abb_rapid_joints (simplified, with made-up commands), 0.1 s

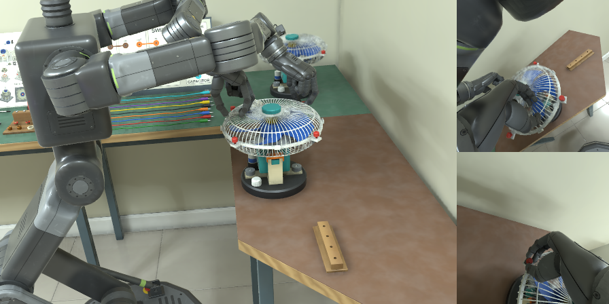R joints 101 11 -103 79 -117 94 -70, 580 -70 188, 5 -4 -100, 74 -67 6, 8, tips 15 34 124, 25 58 125, 6 56 125, -10 43 56, -22 42 51. L joints 102 -1 -89 106 63 -88 92, 362 -148 227, -2 -2 -100, -96 29 1, 24, tips 16 -31 123, 23 -70 124, 6 -69 124, -10 -40 63, -21 -39 57. Torso joints 314. Camera 110 -1194 688, 19 86 -47, 96 -26 -7
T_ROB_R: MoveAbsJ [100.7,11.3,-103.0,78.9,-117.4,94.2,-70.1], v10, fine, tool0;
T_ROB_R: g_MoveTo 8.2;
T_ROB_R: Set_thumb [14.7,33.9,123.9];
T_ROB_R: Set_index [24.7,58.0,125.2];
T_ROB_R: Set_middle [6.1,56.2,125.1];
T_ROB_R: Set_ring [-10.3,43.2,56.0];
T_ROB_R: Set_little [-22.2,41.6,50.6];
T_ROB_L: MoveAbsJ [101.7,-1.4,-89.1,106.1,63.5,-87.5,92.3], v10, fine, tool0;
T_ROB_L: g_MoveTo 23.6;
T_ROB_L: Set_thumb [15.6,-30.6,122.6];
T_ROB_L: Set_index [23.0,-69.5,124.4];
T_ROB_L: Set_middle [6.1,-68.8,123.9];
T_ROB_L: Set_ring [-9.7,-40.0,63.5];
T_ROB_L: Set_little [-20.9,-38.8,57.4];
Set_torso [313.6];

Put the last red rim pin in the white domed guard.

T_ROB_R: g_MoveTo 12.7;
T_ROB_R: Set_thumb [14.7,32.3,124.0];
T_ROB_R: Set_index [24.7,61.0,125.2];
T_ROB_R: Set_middle [6.1,58.5,125.2];
T_ROB_R: Set_ring [-10.7,42.6,55.8];
T_ROB_R: Set_little [-21.6,41.5,51.0];
T_ROB_L: g_MoveTo 27.0;
T_ROB_L: Set_thumb [14.6,-22.6,124.6];
T_ROB_L: Set_index [24.0,-71.5,125.4];
T_ROB_L: Set_middle [6.1,-71.8,124.9];
T_ROB_L: Set_ring [-9.7,-40.0,65.5];
T_ROB_L: Set_little [-20.9,-38.8,59.4];
